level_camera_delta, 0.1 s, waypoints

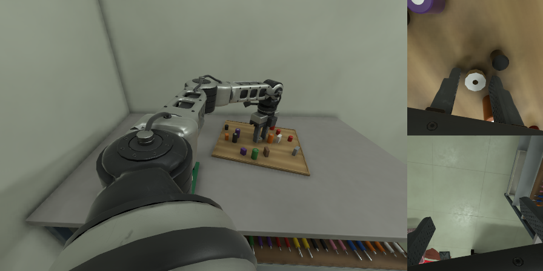R 358 32 -179, 0 100 0, -31 0 95, 110. L 240 382 563, 0 100 0, 84 0 54, 38. Base. Head 72 33. Camera 407, 0 55 84, 100 0 0

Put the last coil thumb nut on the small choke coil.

R501500500 L500500500500500500462 E497501
